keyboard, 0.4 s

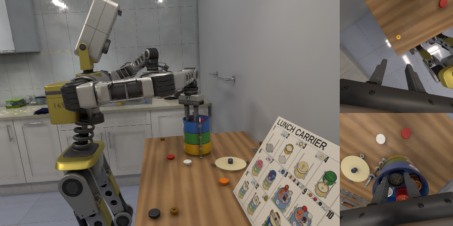R 85 303 1088, 0 100 0, -77 0 64, 35. L -98 201 1338, 0 100 0, -64 0 -77, 43. Base. Camera 481, -1 24 97, 100 6 0

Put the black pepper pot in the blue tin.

R> f8 x10
